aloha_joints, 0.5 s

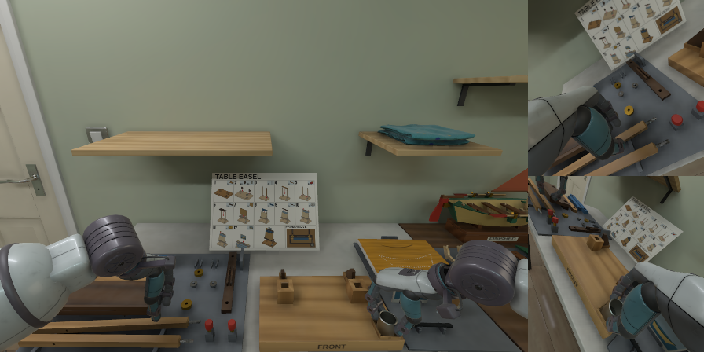R joints 83 72 -61 118 68 -52 16, 670 -295 872, 1 2 -100, 86 51 2, 30, tips 22 31 153, 33 82 155, 8 81 155. L joints 86 58 -58 117 52 -84 55, 694 256 885, -15 0 -99, -99 -4 15, 26, tips 21 -35 154, 30 -81 155, 6 -81 155. Torso joints 398. Base. Head 0 20. Camera 242 0 1389, 94 0 -34, 0 -100 0
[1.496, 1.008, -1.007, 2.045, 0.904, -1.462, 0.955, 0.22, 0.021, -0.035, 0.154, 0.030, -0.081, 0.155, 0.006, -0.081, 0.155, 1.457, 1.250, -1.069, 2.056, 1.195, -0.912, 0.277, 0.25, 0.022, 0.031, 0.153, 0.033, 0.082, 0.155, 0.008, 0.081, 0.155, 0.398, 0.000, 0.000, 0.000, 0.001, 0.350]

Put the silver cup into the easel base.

[1.496, 1.008, -1.007, 2.045, 0.904, -1.462, 0.955, 0.22, 0.021, -0.035, 0.154, 0.030, -0.081, 0.155, 0.006, -0.081, 0.155, 1.456, 1.249, -1.070, 2.055, 1.194, -0.912, 0.276, 0.34, 0.022, 0.024, 0.153, 0.034, 0.089, 0.155, 0.008, 0.089, 0.155, 0.398, 0.000, 0.000, 0.000, -0.002, 0.351]
